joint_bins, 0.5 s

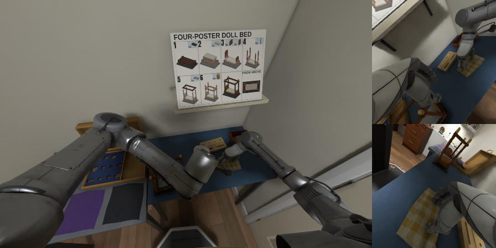R joints 18 39 -24 86 79 -80 -79, 525 -312 16, 0 0 -100, -10 100 0, 60, tips 13 15 134, 26 92 136, 7 91 135, -11 44 71. L joints 71 17 -96 129 27 -101 116, 415 -104 232, 0 0 -100, -98 20 0, 32, tips 15 -27 134, 25 -75 135, 7 -75 135, -11 -43 72. Torso joints 863. Base. Head -4 45. Camera 136 -8 784, 70 -5 -71, -7 -100 0

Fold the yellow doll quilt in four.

128 127 127 130 127 128 130 176 128 126 128 128 131 128 128 132 128 128 128 128 128 128 128 128 128 128 128 79 128 128 128 128 128 128 128 128 128 128 128 128 128 128 128 128 128 128
